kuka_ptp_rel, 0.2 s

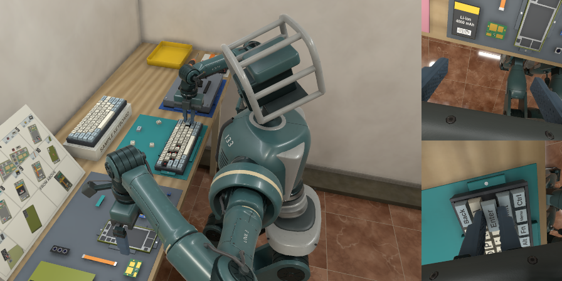R joints 120 77 -119 128 -84 87 -40, 340 -312 49, 0 0 -100, -100 0 0, 17. L joints 10 111 18 125 -57 99 -141, 289 344 205, 0 0 -100, 0 -100 0, 110. Torso joints 263. Base. Camera 35 795 887, 14 -76 -64, -97 -22 4

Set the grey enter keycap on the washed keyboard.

R: PTP_REL {A1 -0.69, A2 0.16, A3 -0.30, A4 -0.01, A5 -0.75, A6 -0.61, A7 -0.14}
R: GRIP(15.0)
